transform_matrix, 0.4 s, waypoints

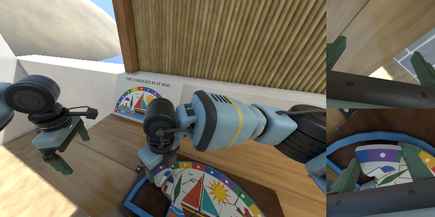R 415 26 67, 0 0 -100, 73 -69 0, 72. L 427 298 111, 0 0 -100, -97 -22 0, 110. Base. Camera 229 6 423, 83 6 -55, 7 -100 0
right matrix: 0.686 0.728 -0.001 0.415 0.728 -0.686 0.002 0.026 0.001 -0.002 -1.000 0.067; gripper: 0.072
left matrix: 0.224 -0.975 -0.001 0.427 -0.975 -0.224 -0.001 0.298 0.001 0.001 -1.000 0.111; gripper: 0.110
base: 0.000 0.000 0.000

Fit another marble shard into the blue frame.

right matrix: 0.686 0.728 -0.001 0.415 0.728 -0.686 0.002 0.027 0.001 -0.002 -1.000 0.062; gripper: 0.048
left matrix: 0.224 -0.975 -0.001 0.426 -0.975 -0.224 -0.001 0.298 0.001 0.001 -1.000 0.111
